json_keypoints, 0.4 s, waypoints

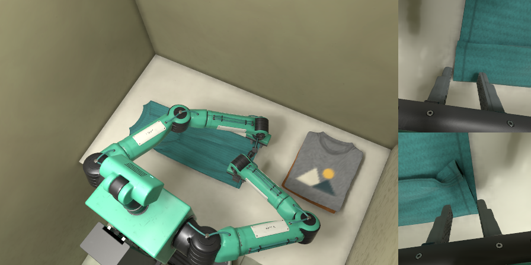R 455 -124 53, -2 8 -100, 15 -98 -9, 37. L 655 -99 54, -1 9 -100, -16 98 9, 38. Base. Camera 6 -495 1792, 28 35 -89, 58 -80 -13
{"right": {"points": [457.5, -133.7, 172.5, 451.1, -95.5, 55.4, 459.8, -151.8, 50.5]}, "left": {"points": [656.1, -109.2, 174.0, 650.3, -70.3, 57.0, 659.3, -127.5, 52.0]}, "base": [0.0, 0.0, 0.000]}

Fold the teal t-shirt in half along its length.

{"right": {"points": [456.3, -135.6, 143.6, 450.0, -97.5, 26.5, 458.8, -153.7, 21.6]}, "left": {"points": [653.0, -106.8, 145.0, 647.2, -67.8, 28.0, 656.2, -125.1, 22.9]}}
